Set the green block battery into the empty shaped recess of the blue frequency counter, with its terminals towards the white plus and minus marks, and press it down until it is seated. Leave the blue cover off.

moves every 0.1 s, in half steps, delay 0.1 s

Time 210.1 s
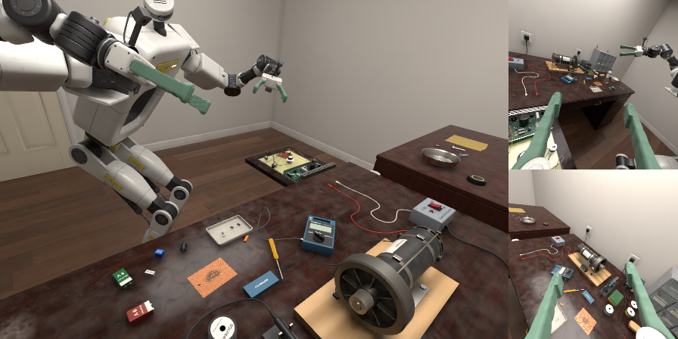C529 R475533378591536477493459409124e332516383 L522563543493521402403477502124e473578659

hold
R496506498500498502500
R489516493501496508500
R479532486499494516500
R468552479500490524500
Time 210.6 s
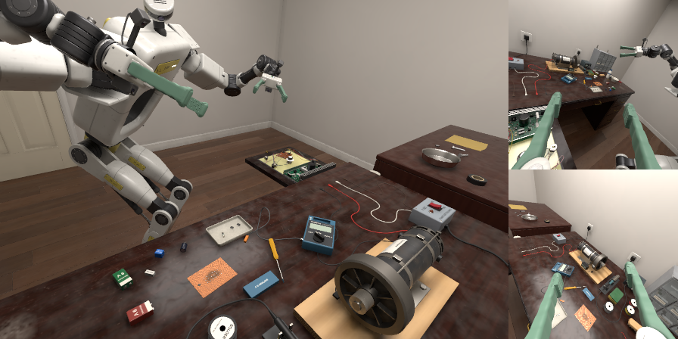C529 R474535378590539479497459409124e331516384 L522563543493521402403477502124e473578659

R460568476501488528500
R455576472501486532489
R453578472499486534500
R453580474499486534480e508482499
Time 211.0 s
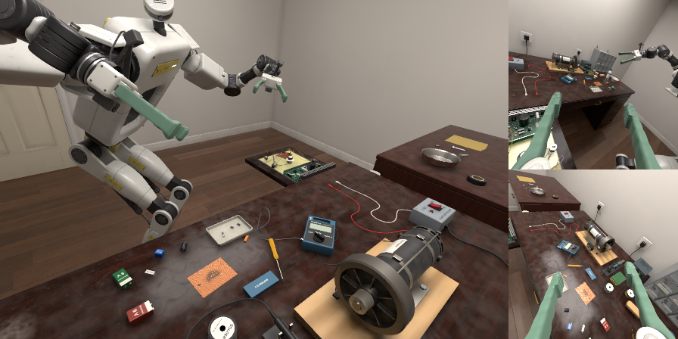C529 R465550372581558487514460409119e328513387 L522563543493521402403477502124e473578659

R453582474499484534500e513484493
R455584474499484532489
R456586476499484532500
R454588478499484534486
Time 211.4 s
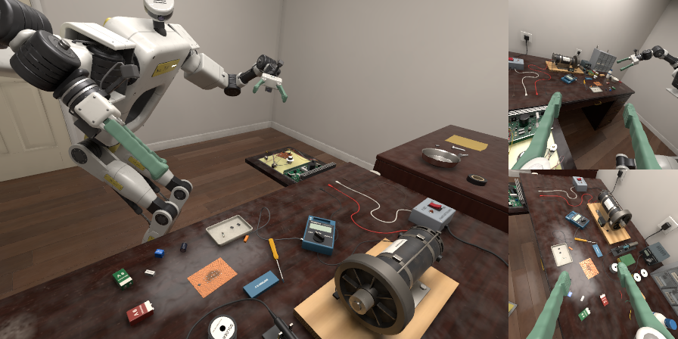C529 R454570366563577497536466413093e332508386 L522563543493521402403477502124e473578659

R454588476499484534500
R456588476499484532488e544486476
R456590478499482532500e550496471
R456592480499482532496e553500469
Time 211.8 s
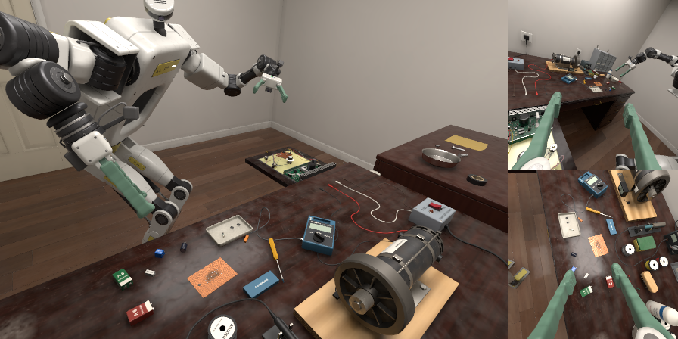C529 R445587362546589503552476418074e338505382 L522563543493521402403477502124e473578659

R456594480499482532500e557506467
R456594480497482532500
R456592480497482530500
R458588482499484528500
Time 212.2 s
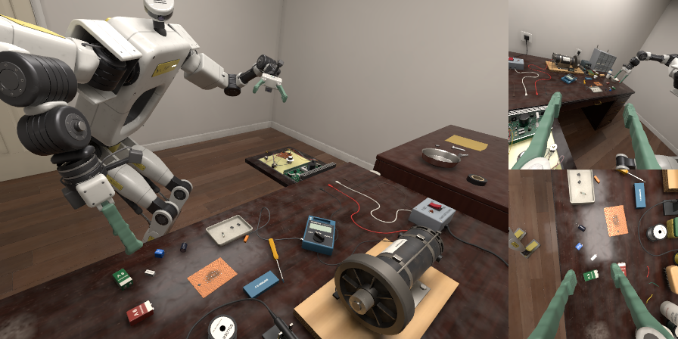C529 R436607358523597507567489427071e350506375 L522563543494521402403477502124e473578659

R469570487498486524500
R479546492497490516500
R489524495499496508500
R494508499
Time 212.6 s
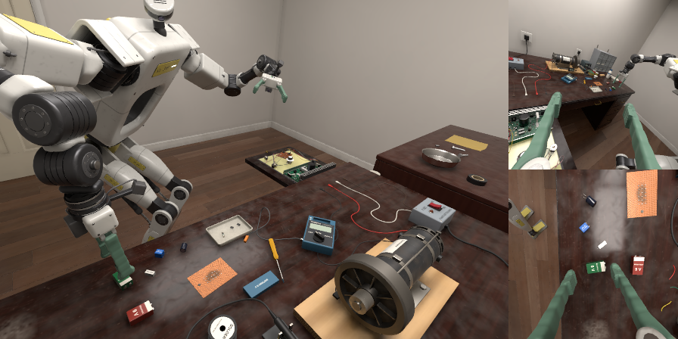C529 R430620355508599508575500433071e361510370 L522563543493521402403477502124e473578659

hold
hold
R502502500498500500497
R504508498
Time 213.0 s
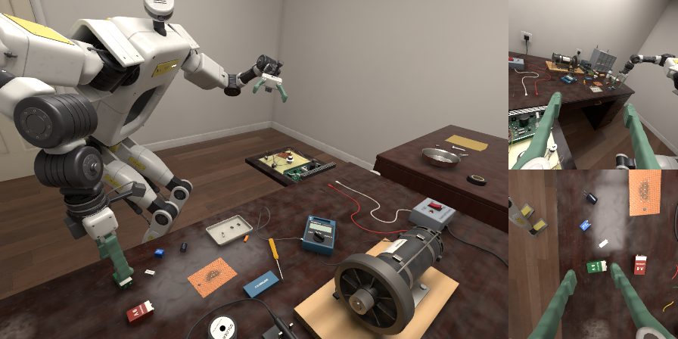C529 R429621355507599508575500433071e361510370 L522563543493521402403477502124e473578659

R504516498500500500494
R504526496
R505532493
R506530495500500500492
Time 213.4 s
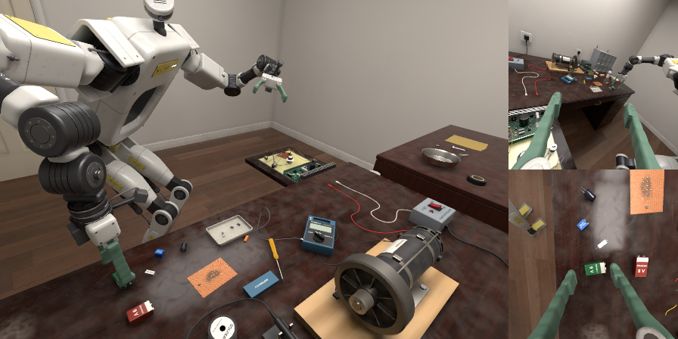C529 R430626354507599508575500433065e364513369 L522563543493521402403477502124e473578659

R504526498500500500496
R500518498
R500510500
R500504500
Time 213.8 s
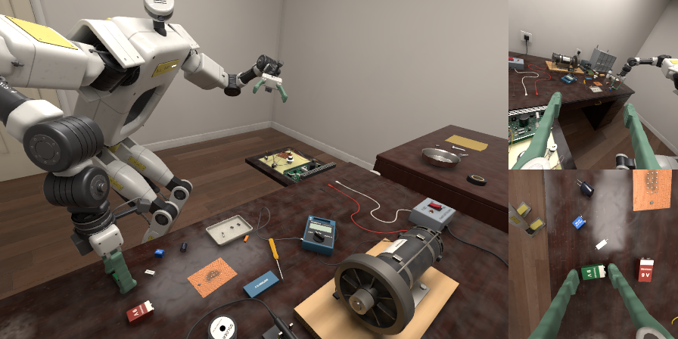C529 R431630354507599508575500433061e365515368 L522563543493521402403477502124e473578659

hold
hold
R500500500500500500476
hold
hold
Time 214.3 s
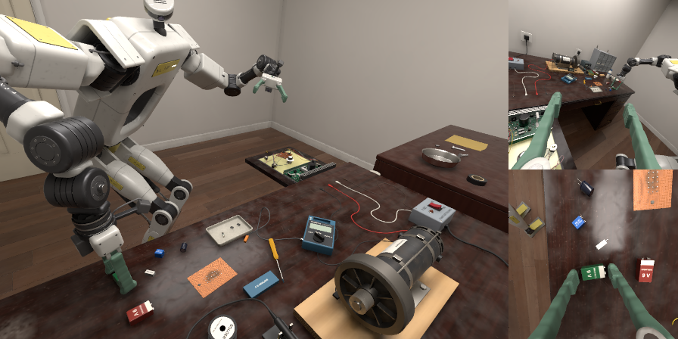C529 R430630354507599508575500433059e365515368 L522563543493521402403477502124e473578659

hold
hold
hold
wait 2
R504490502500504500500e494504501
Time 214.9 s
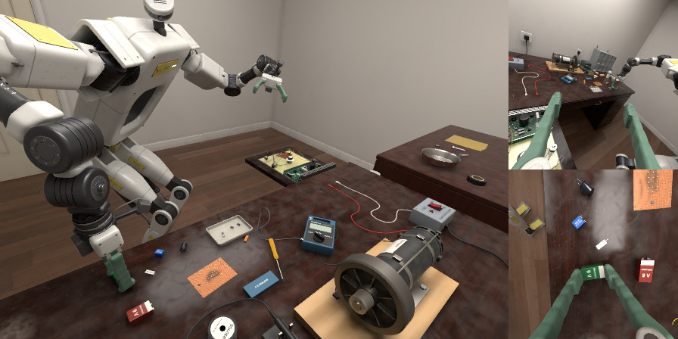C529 R430630354507599508575500433045e366515368 L522563543493521402403477502124e473578659

R512478505500508500500
R531462513498520500500
R550450523498534498500
R571448532498546496500
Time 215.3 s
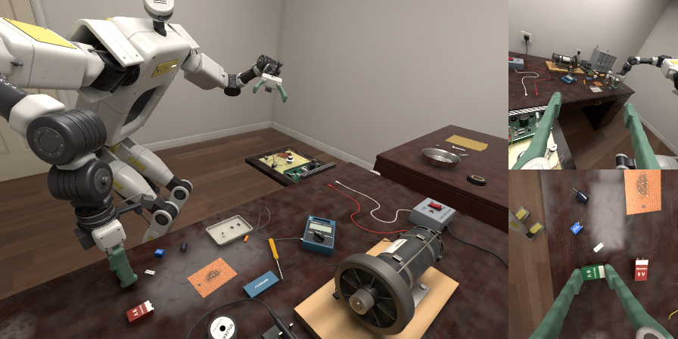C529 R435624356508599506567499426045e365516368 L522563543493521402403477502124e473578659

R586454538495554494500
R594464542495558490500
R598470541495558484500
R600476541496556480500
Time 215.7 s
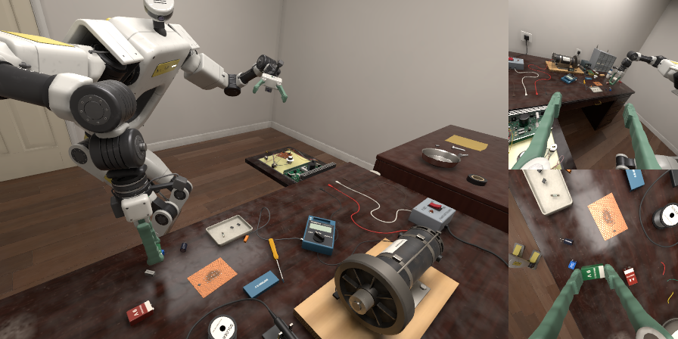C529 R451616363514599500537494407045e371521366 L522563543493521402403477502124e473578659

R600478543498554480500
R603482545500554478500
R600486543502552478500
R586490538504544480500e568544502
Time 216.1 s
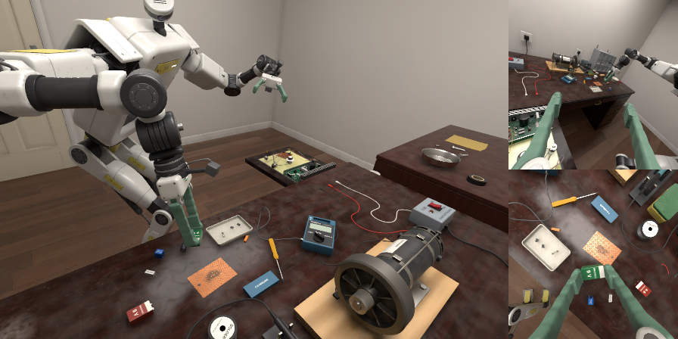C529 R476611373527596489491491401045e388536363 L522563543493521402403477502124e473578659

R571492532507538483500e556522503
R567490528509534485500e555510505
R573492533513536487500e565508508
R582494537515542487500e578504513
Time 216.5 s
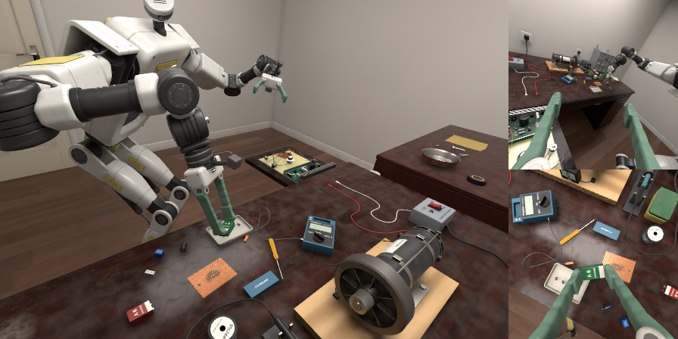C529 R490609379534593485466497406045e398539364 L522563543493521402403477502124e473578659

R590496542517546488500e588500518
R596496543519548490500e597492525
R599498547522552494500e606486534
R599500547524554498500e611480544
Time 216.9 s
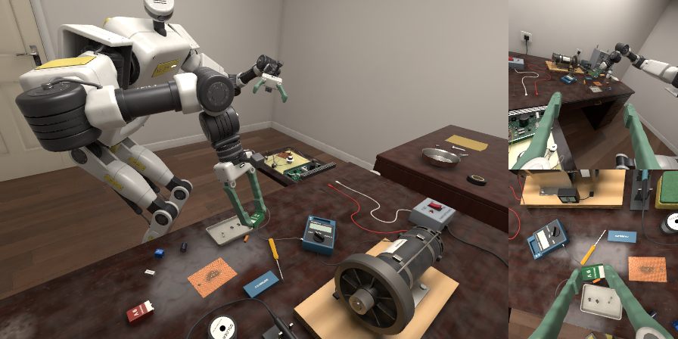C529 R512608388536592485434514426045e424538370 L522563543493521402403477502124e473578659

R597504547522554502500e618470557
R597506547521554506500e615460568
R590506544519554508500e614456580
R582508539515550509500e602462585
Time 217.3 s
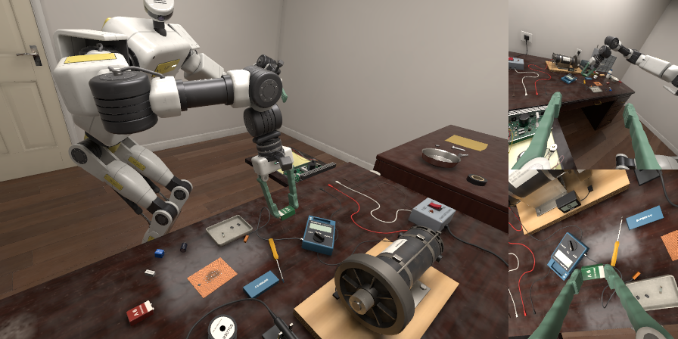C529 R530609397529595487412521457045e443533380 L522563543494521402403477502124e473578659

R574510535511546507500e593466590
R563512530509542505500e582474589
R555512527507540505500e571482592
R548518524505536506500e567492598
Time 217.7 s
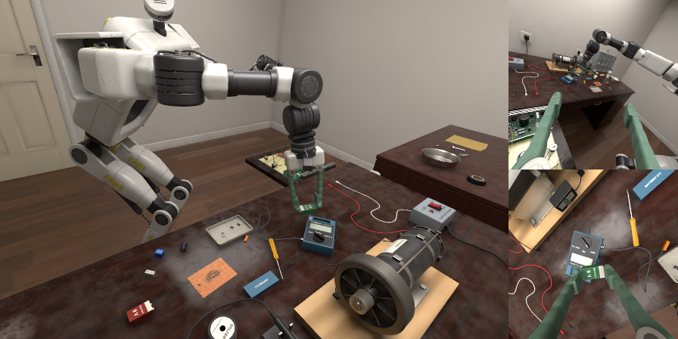C529 R548611405517598488402517496045e467525405 L522563543494521402403477502124e473578659

R542516518502532504500e555504591
R531516513500526502500e539510577
R525520510500524500500e534514569
R523520510500522500500e536522581
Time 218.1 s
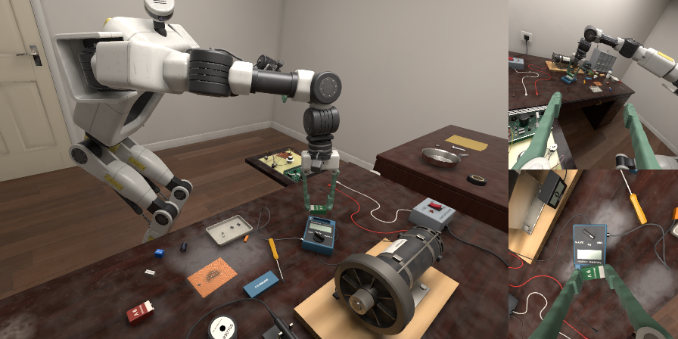C529 R556615409512598487403514518045e477526423 L522563543493521402403477502124e473578659

R519522510500520502500e533532593
R517520508500518500500e526538586
R514512505498512498500e516532561
hold
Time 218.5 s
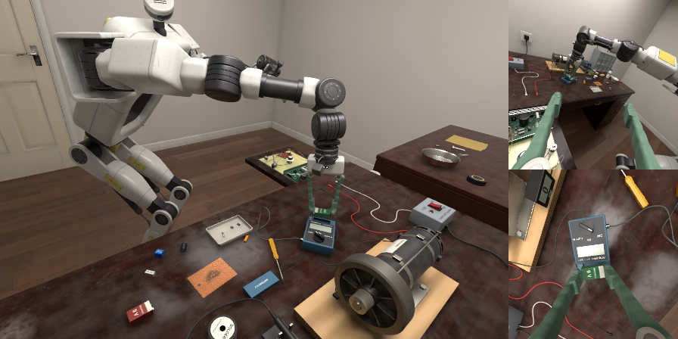C529 R560619411509599486406514533045e483534440 L522563543493521402403477502124e473578659

hold
hold
R500500500
hold
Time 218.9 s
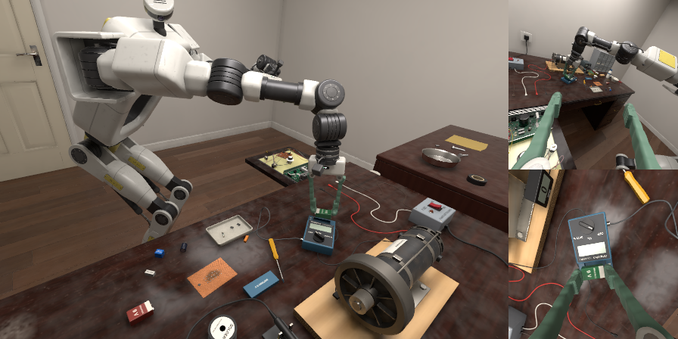C529 R561619411510598485407514533045e483534441 L522563543493521402403477502124e473578659

hold
R500502500
R500506500e499498492
R500510502e497496486
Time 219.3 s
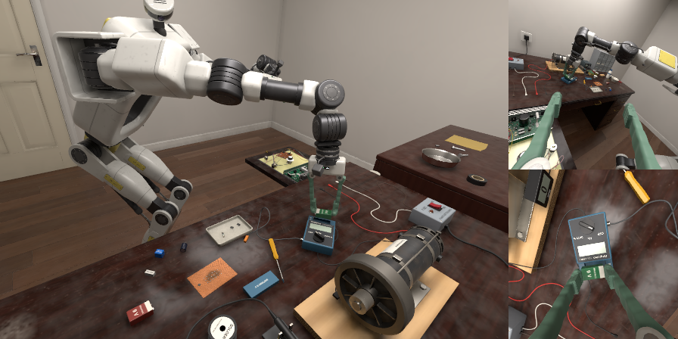C529 R561620411510598485407514533045e483534441 L522563543493521402403477502124e473578659

R500510500500498500500e497496486
R500510500e497500492
R500510500e500502496
R500510500
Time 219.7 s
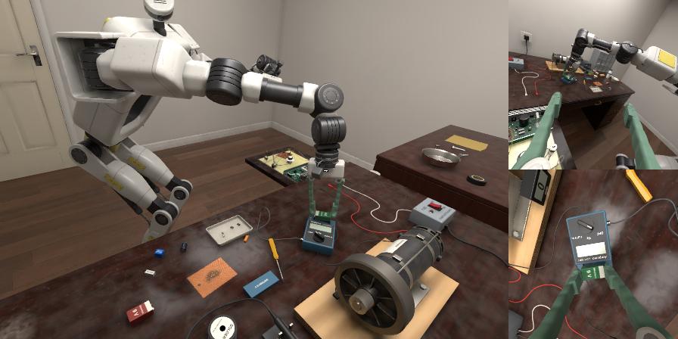C529 R560622411510598485406514532045e482533438 L522563543493521402403477502124e473578659

R500510500
R500512500
R500512500
R500508500
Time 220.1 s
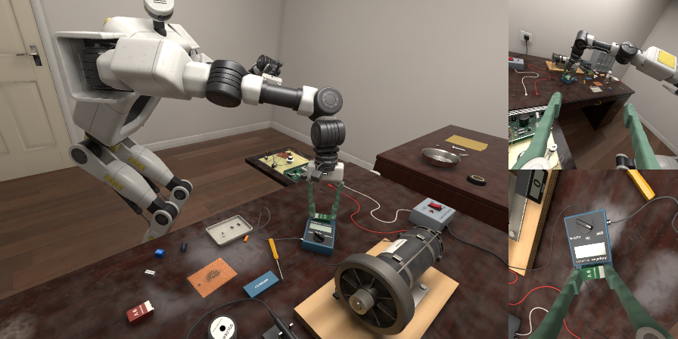C529 R560624411510598485406514532045e482535438 L522563543493521402403477502124e473578659

hold
hold
R500500500500500500512
hold
hold
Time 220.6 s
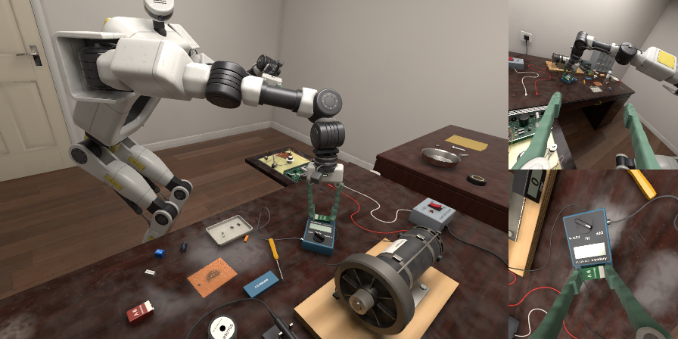C529 R560625411510598485406514532046e482535438 L522563543493521402403477502124e473578659

hold
hold
R500494500
R500488500
R502486498
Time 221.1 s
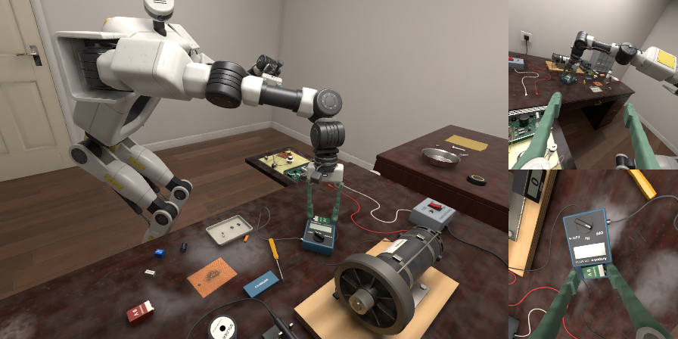C529 R560625411510598485406514532057e482535438 L522563543493521402403477502124e473578659

R502488498500500500460
R504494496500500500460
R505500493500500500460
R503504494500500500460
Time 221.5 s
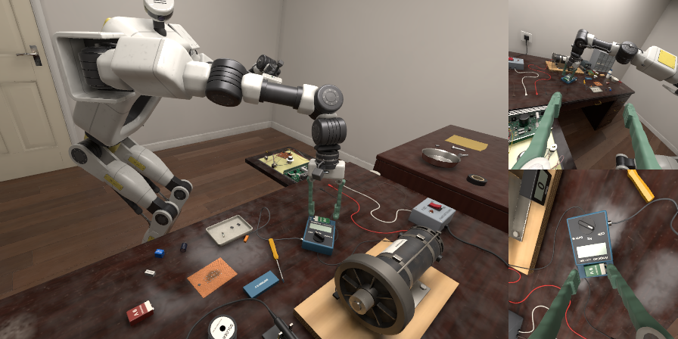C529 R561622410510598485406514532047e483535440 L522563543493521402403477502124e473578659

R504504496500500500460
R502508498
R500510500
R500512500
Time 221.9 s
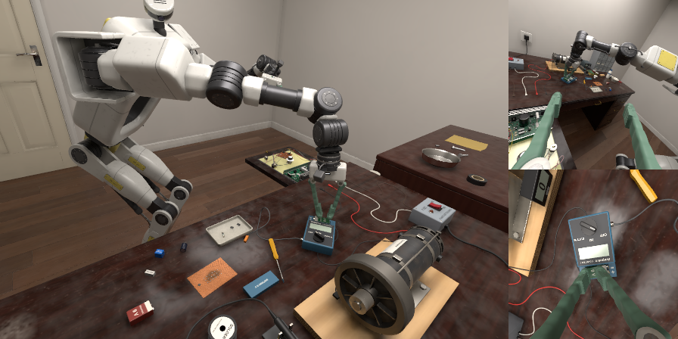C529 R562623410510598485406514532008e483536441 L522563543493521402403477502124e473578659

R500512500
R500512500
R502510500
R500512500
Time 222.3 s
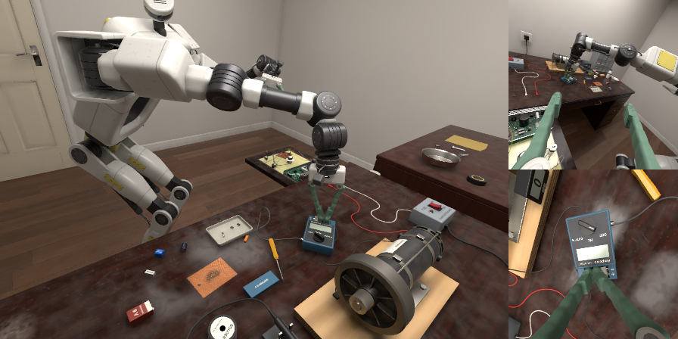C529 R561626410510598485406514532000e483538441 L522563543493521402403477502124e473578659

R500514502
hold
R500514502
hold
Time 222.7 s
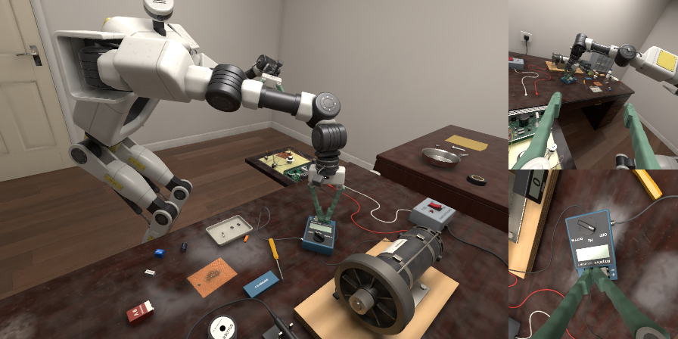C529 R562626410510598485407515532000e483538441 L522563543493521402403477502124e473578659

hold
R500518500
R500522500
R500526500
R500528500
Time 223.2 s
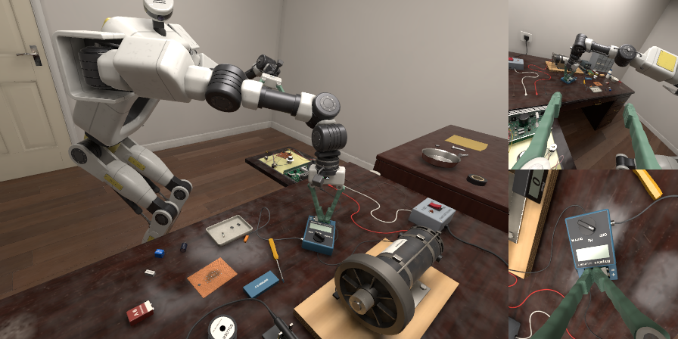C529 R562626410510598486407515532000e483538441 L522563543493521402403477502124e473578659

hold
hold
hold
R500520500
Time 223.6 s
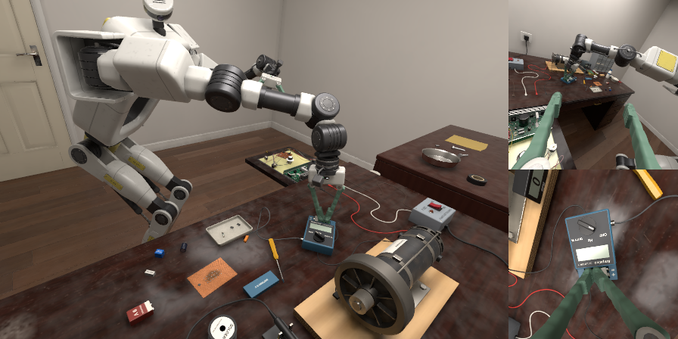C529 R562626410510598485407515532000e483539441 L521562543493521402403477502124e473578659

R498510500500500502518
R498490500e499478488
R494466501500500500540e495454468
R484442503500500500540e487430447
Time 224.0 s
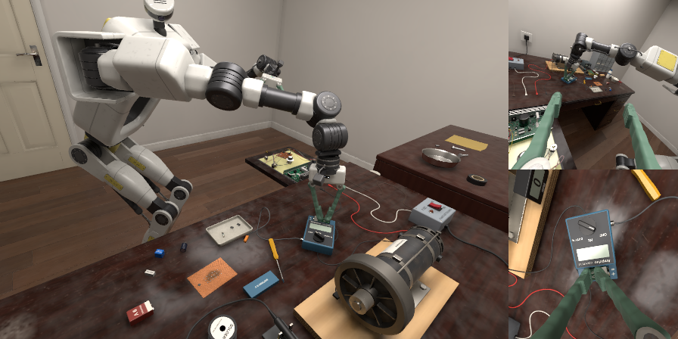C529 R561624410510598486406514532020e482534438 L522563543493521402403477502124e473578659

R474428506500500500540
R465426509500500500540
R461432512500500500540
R469448509500500502527
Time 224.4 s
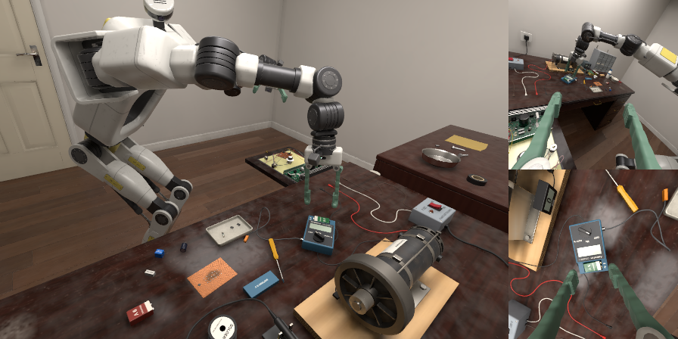C529 R555608412511598485407515532077e476517422 L522563543493521402403477502124e473578659

R478466506
R488486505502500502500
hold
R500502498
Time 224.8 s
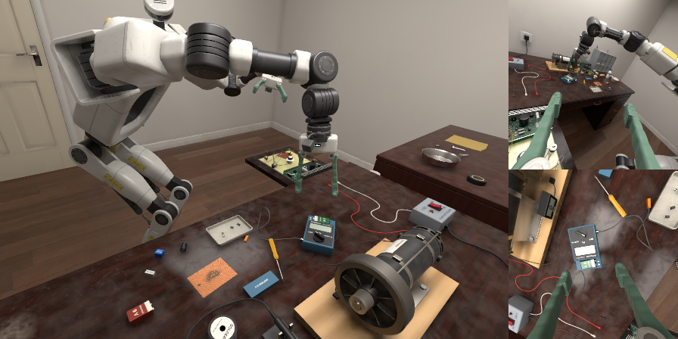C529 R552604413510598486406514532090e474514419 L522563543493521402403477502124e473578659

hold
hold
hold
hold
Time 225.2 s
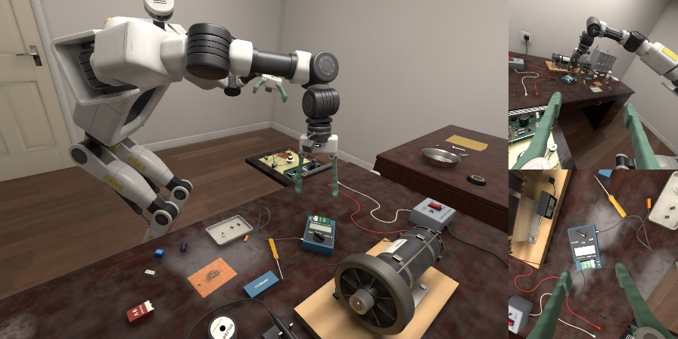C529 R552604412510598486406514532090e474514419 L522563543493521402403477502124e473578659

hold
hold
hold
hold
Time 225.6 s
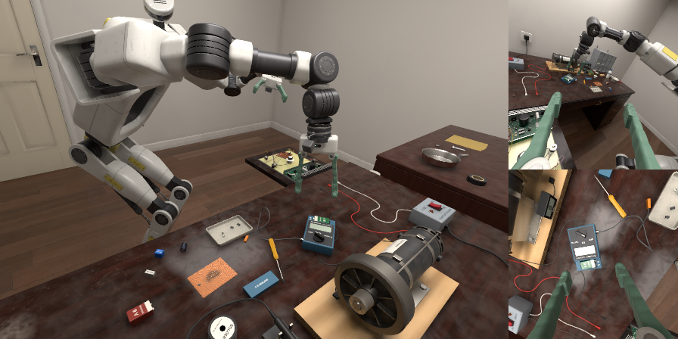C529 R552604412510599486406514532090e474514419 L522563543493521402403477502124e473578659

hold
hold
hold
hold
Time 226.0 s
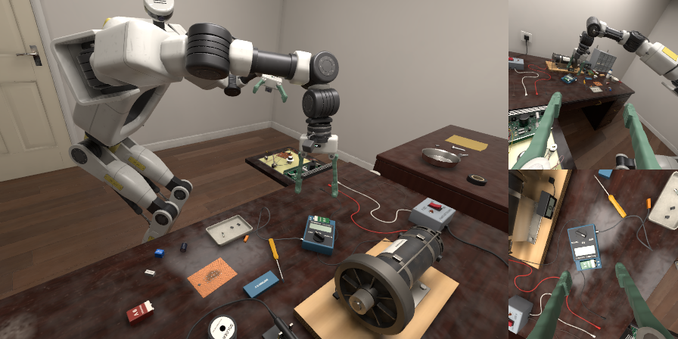C529 R552604412510599486406514532090e474514419 L522563543493521402403477502124e473578659

done
